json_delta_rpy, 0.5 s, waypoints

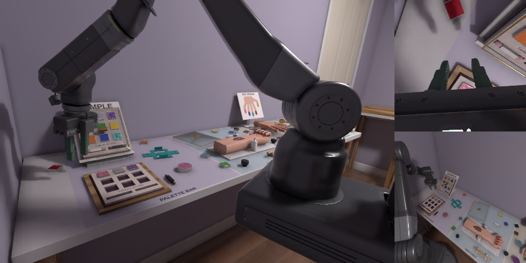R 628 248 70, 11 3 -99, 33 -94 0, 38. Base. Camera 3 514 318, 56 -78 -27, -80 -59 5

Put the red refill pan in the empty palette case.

{"arm": {"position": {"x": 78.7, "y": 34.6, "z": -22.3}, "rotation": {"roll": -0.2, "pitch": 1.5, "yaw": 16.5}}, "base": {"forward": 0.0, "left": -0.1, "turn_left": 0.0}}
